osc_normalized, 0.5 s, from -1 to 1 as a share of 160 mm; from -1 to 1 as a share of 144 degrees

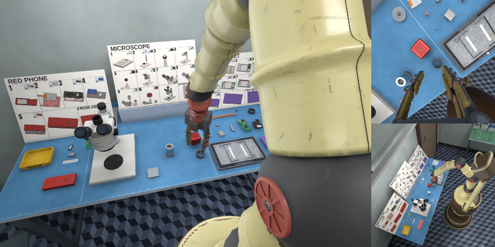R 487 29 93, 4 -2 -100, -51 -86 -1, 54. Base. Camera -13 137 695, 72 -9 -69, -11 -99 1

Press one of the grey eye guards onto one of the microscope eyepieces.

[0.025, -0.116, -0.109, 0.008, 0.015, -0.015, 0.19, 0.000, 0.000, 0.000]
